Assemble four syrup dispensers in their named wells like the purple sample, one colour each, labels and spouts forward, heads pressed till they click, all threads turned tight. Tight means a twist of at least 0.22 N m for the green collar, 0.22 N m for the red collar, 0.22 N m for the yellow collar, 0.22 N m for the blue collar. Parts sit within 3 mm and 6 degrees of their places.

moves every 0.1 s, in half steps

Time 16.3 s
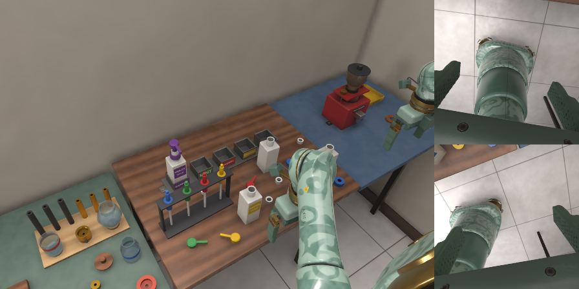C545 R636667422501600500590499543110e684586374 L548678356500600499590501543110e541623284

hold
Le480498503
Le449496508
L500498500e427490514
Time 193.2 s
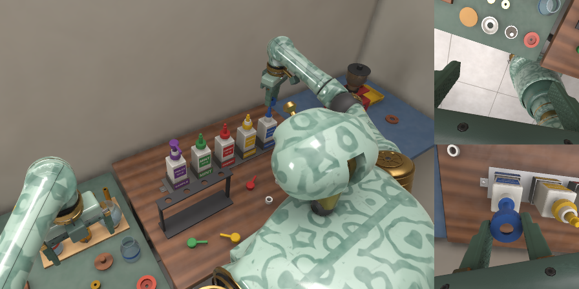C545 R553693499500600500438500422035e598655444 L432668339500600500579500561110e426632270

R500514500
R500530502
R500540502
R500544500
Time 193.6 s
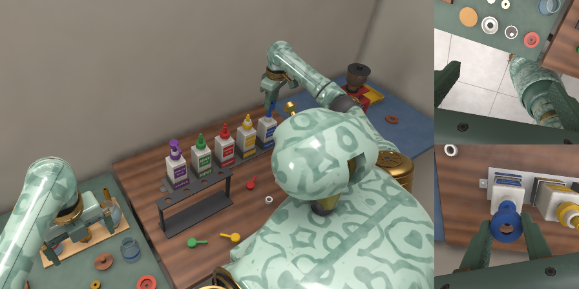C545 R554698499500600500438500422035e598657444 L432668339500600500579500561110e426632270

R500546498
R500544500
R500534500
R500524500500508502500
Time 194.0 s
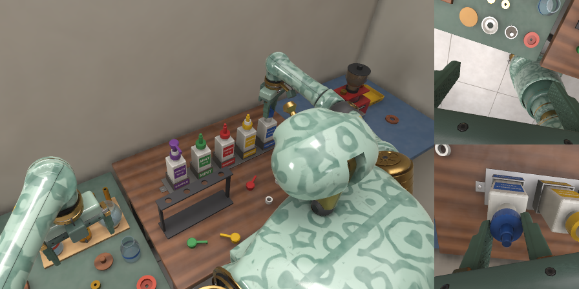C545 R553708499500600499438500422035e597662443 L432668339500600500579500561110e426632270

R500512500502546500500
R501504498500588500500
R502506500500610500500
R502504500498614500500
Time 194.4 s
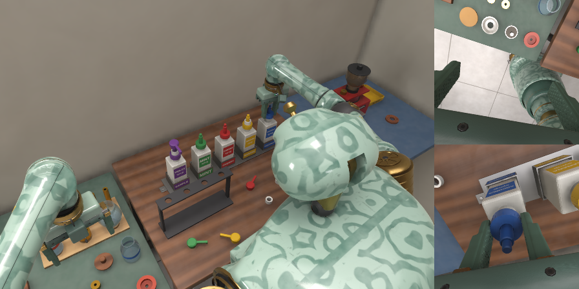C545 R553709499500600501406500466035e598662442 L432668339500600500579500561110e426632270

R500506500498614500500
R500506500498614500500
R500506498498614500500
R500506498499614502500
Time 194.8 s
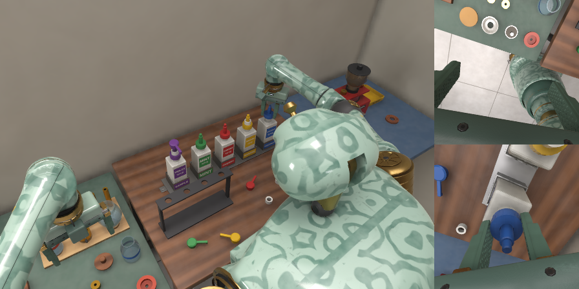C545 R553709499501600500412500547035e599660443 L432668339500600500579500561110e426632270

R500504500499614502500e507488502
R500504500498612500500
R500504500500614500500
R500504498500614500500
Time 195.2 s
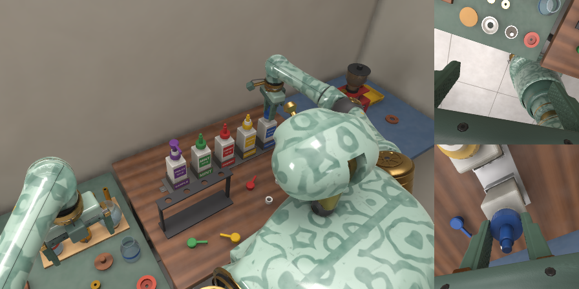C545 R553709499501600500477500597035e600658443 L432668339500600500579500561110e426632270

R500504500498614500500
R498504500498614500500
R498506500500614500500
R498506499500614502500
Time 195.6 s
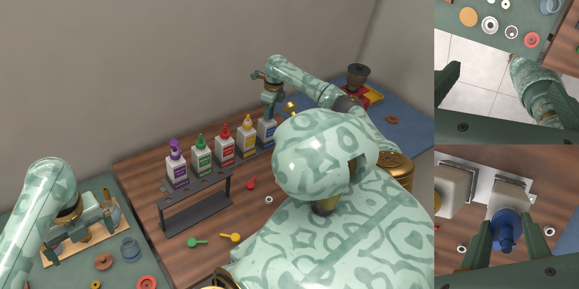C545 R553709499501600500558499582035e599657444 L432668339500600500579500561110e426632270

R498506500499614502500
R498504500499614502500
R498506500500614502500
R498506500500614502500
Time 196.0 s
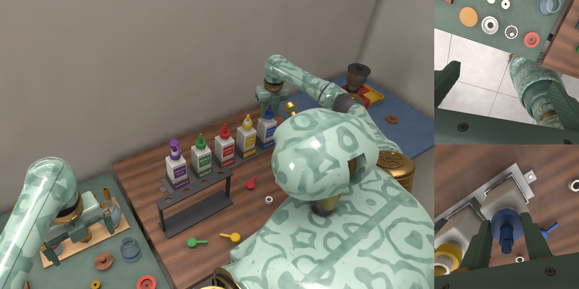C545 R553709499501600500599499510035e600655444 L432668339500600500579500561110e426632270

R498506500499614502500
R498506500500614502500
R500506500500614502500
R500506500500606502500e506488501
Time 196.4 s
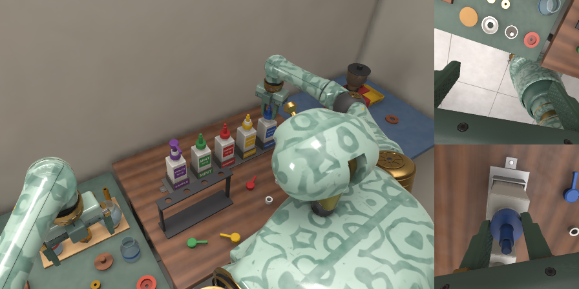C545 R553710499501600500574499432035e600654444 L432668339500600500579500561110e426632270

R498504500500566502500
R498504500500524502500
hold
hold
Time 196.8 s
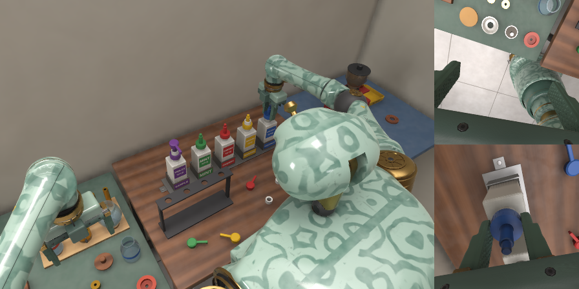C545 R553710499501600500551499414035e600652444 L432668339500600500579500561110e426632270

R498504500500500502515
hold
hold
hold
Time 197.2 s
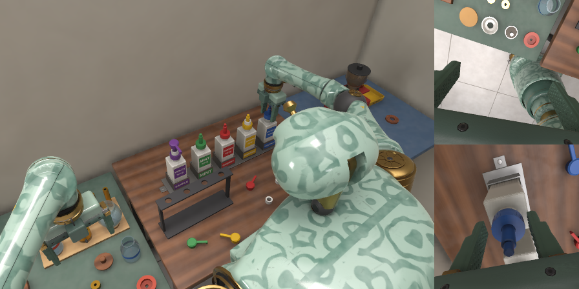C545 R553710499500600500551500414050e600652444 L432668339500600500579500561110e426632270

R502498500500492500500
R502498500500452500500
R500498500500408500500
R501498498502386500500
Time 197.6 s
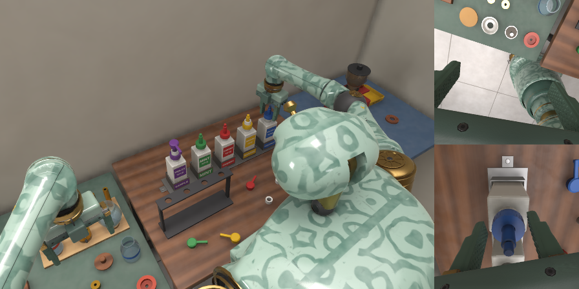C545 R553710499500600500578500437050e600653444 L432668339500600500579500561110e426632270

R501496498502384500500
R502496500500382500500
R500498500500382500500
R500498500500384500500
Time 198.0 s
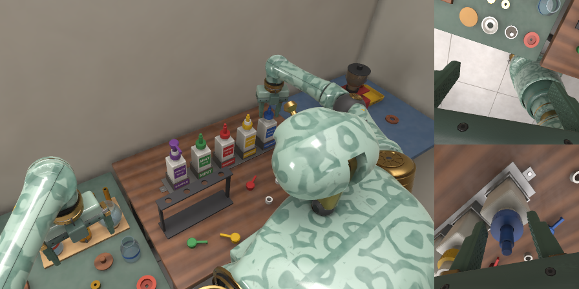C545 R553710499500600500598500520050e600655444 L432668339500600500579500561110e426632270

R501498498500384500500
R501500498500384500500
R500500500502382500500
R500500500502382500500
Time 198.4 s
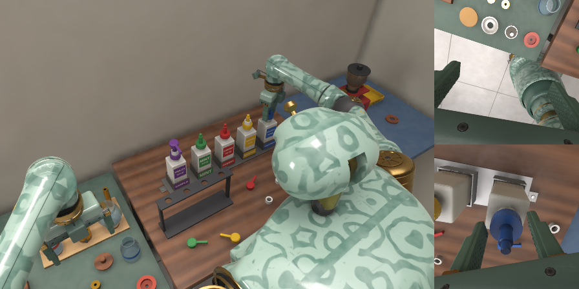C545 R553710499500600500547500589050e600657443 L432668339500600500579500561110e426632270

R500500500500384500500
R500498500500384500500e498502500
R500500500502382500500
R502498500502382500500
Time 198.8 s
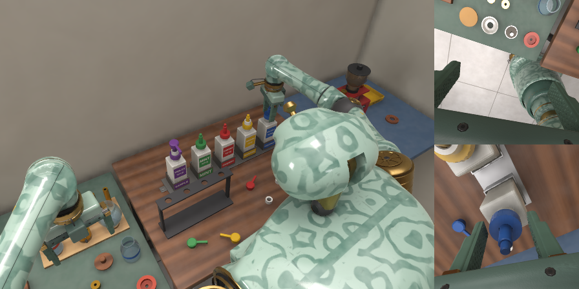C545 R553710499500600500461500592050e599659443 L432668339500600500579500561110e426632270

R500498498500392500500
R500500498500432500500
R502500500500476500500
hold
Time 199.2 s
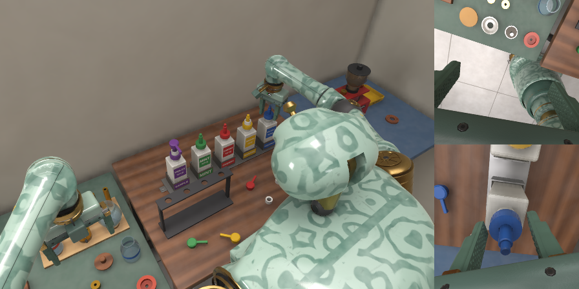C545 R553710499500600500420500560050e599660443 L432668339500600500579500561110e426632270

hold
R500498500500500500481
hold
hold
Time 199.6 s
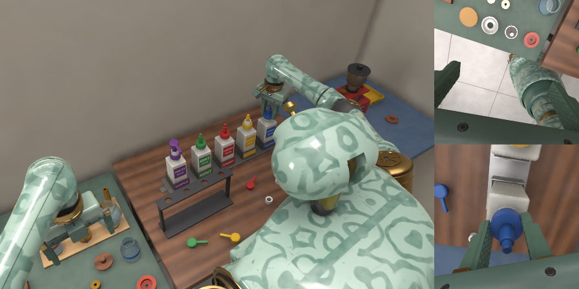C545 R553710499500600500420500560036e599660443 L432668339500600500579500561110e426632270

hold
R500500500500508500500
R500500500500546500494
R500500498500586500500
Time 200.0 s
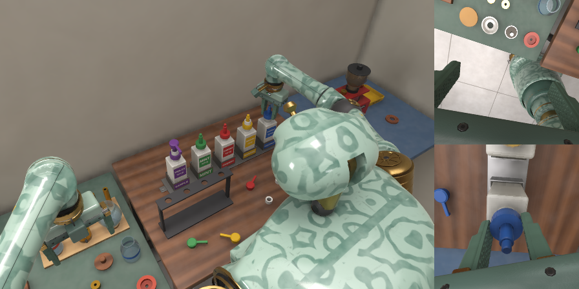C545 R553710499500600500430500571036e599660443 L432668339500600500579500561110e426632270

R500500498500604500500
R500500500500608500500
R500500500500608500500
R500500500500608502500
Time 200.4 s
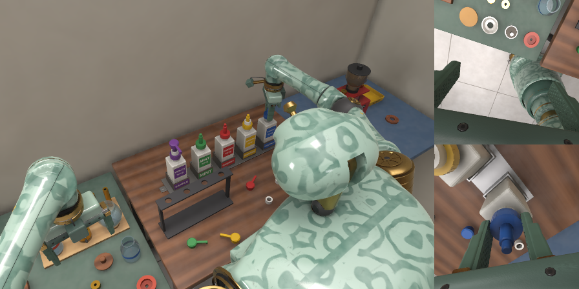C545 R553710499501600500502500600036e599658443 L432668339500600500579500561110e426632270

R500500500500608502500
R500500498500608500500
R500500498500608500500
R500500500499608502500e504486501
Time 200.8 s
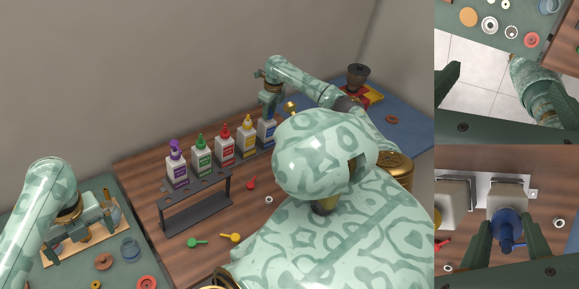C545 R553710499501600500574499568036e600657444 L432668339500600500579500561110e426632270

R500500500499608502500
R500500498499608502500
R500500498500608502500
R500500500500610502500
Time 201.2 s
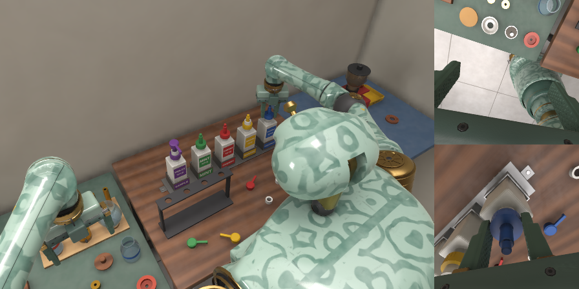C545 R554710499501600500600499493036e600655444 L432668339500600500579500561110e426632270

R498500500499610502500
R498500500500608502500
R498500500500608502500
R500500500500600502500
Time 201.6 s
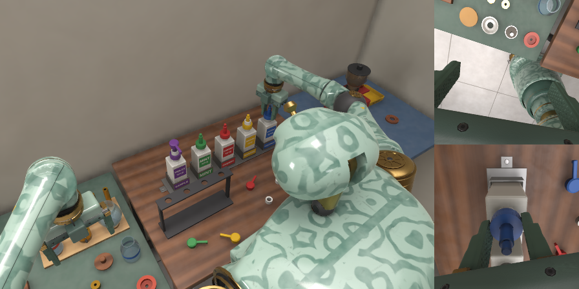C545 R553710499501600499563499422036e600653444 L432668339500600500579500561110e426632270

R500500500500564502500
hold
hold
hold
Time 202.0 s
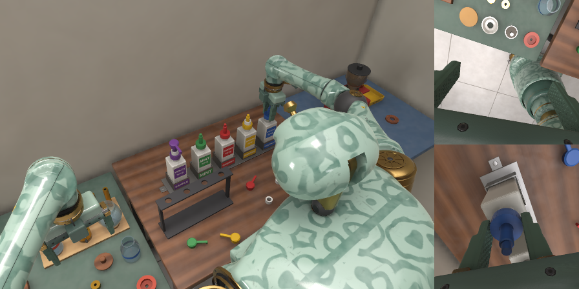C545 R553710499500600499539499408036e600653444 L432668339500600500579500561110e426632270

R500500500500500500514
hold
hold
hold
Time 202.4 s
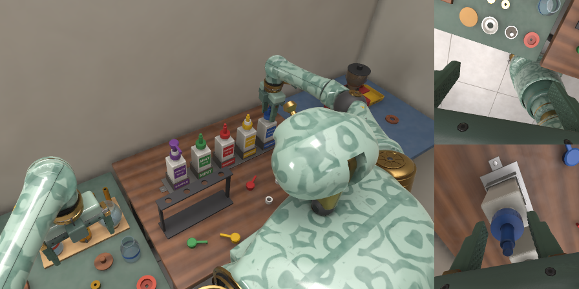C545 R553710499500600499539499408050e600653444 L432668339500600500579500561110e426632270

R502498500502474501500
R500498500502426501500
R500500500500394500500
R500500500500384498500
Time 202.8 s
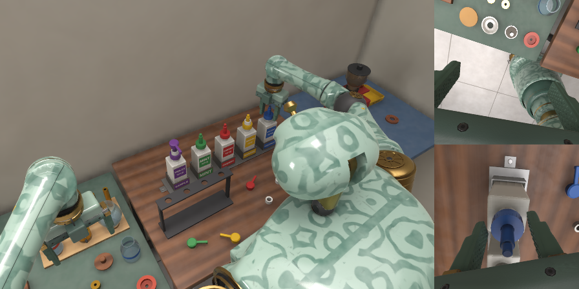C545 R553710499500600500583500444050e600654444 L432668339500600500579500561110e426632270

R500500498500382500500
R501500498500382500500
R502498500502384500500e502502500
R502498500502384500500
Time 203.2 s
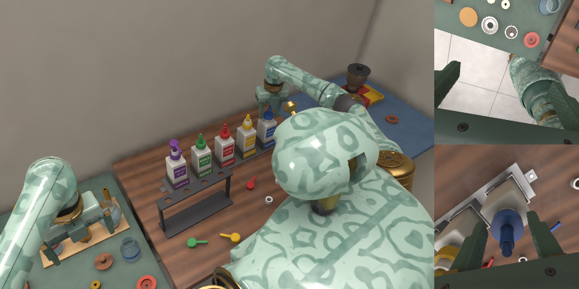C545 R553710499500600500596500528050e600656444 L432668339500600500579500561110e426632270

R502498500500382500500
R500500500500382500500
R500500500500384500500
R500498500502384500500
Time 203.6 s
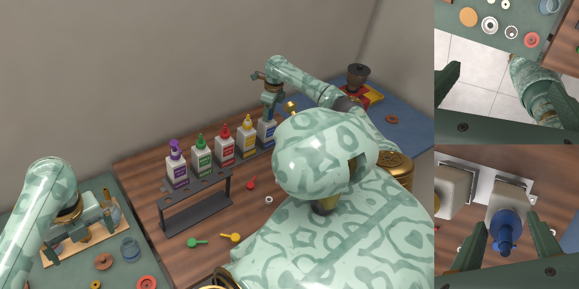C545 R553710499500600500539500592050e599657443 L432668339500600500579500561110e426632270

R500498498502382500500
R500500498500382500500
R500500500500382500500
R502500500502384500500
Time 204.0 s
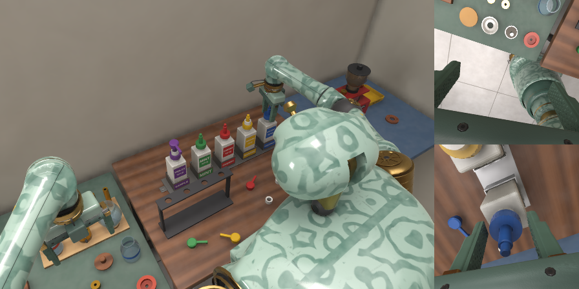C545 R553710499500600500453500588050e599659443 L432668339500600500579500561110e426632270

R502498500502410500500
R502498500500456500500
hold
hold
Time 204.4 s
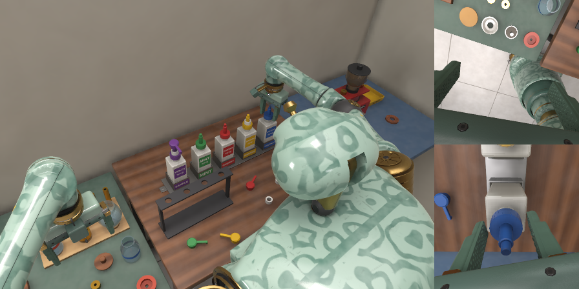C545 R553710499500600500429500570050e599660443 L432668339500600500579500561110e426632270

hold
R500498500500500500481
hold
hold
hold
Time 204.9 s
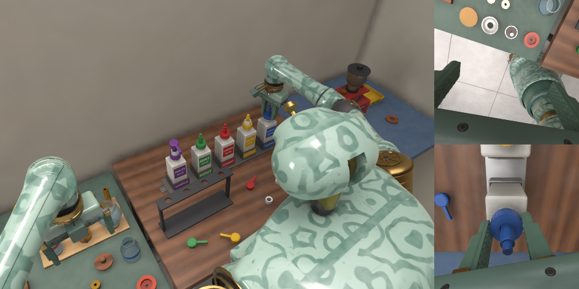C545 R553710499500600500429500570036e599660443 L432668339500600500579500561110e426632270

R500500498500524500500
R500500498500568500493
R500500500500598500504
R500500500500608500500e505486503
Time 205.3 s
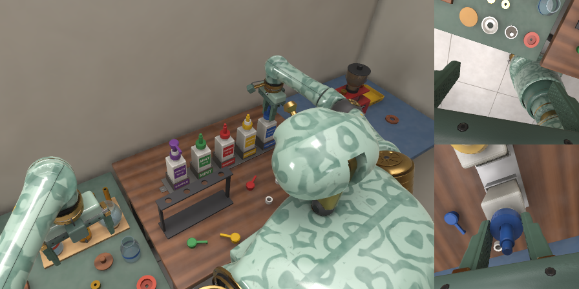C545 R553710499501600500465500594036e599659443 L432668339500600500579500561110e426632270

R500500500500608502500
R500500500500608502500
R500500500500608500500
R500500500500608500500
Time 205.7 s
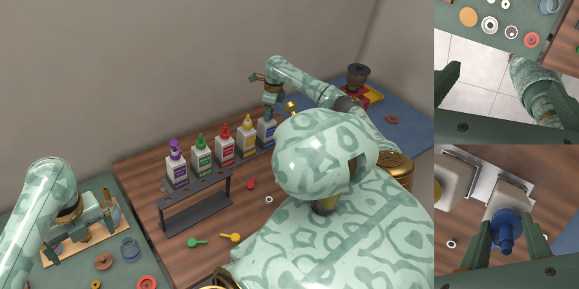C545 R553710499501600500544500590036e599657443 L432668339500600500579500561110e426632270

R500500498500608502500
R500500500500608502500
R500500500499608502500
R500500500499608502500
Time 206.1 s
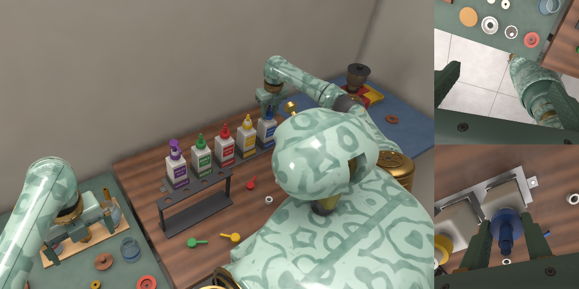C545 R553710499501600500596499530036e600656444 L432668339500600500579500561110e426632270

R500500498500608502500
R500500498500608502500
R498500500499608502500
R498500500499608502500
